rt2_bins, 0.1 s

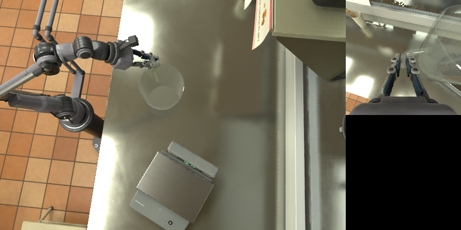R 391 134 1291, 74 19 -64, 24 -97 0, 12. Camera 497 -223 2092, -3 22 -98, 100 10 0

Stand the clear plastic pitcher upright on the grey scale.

0 128 128 128 128 128 128 254
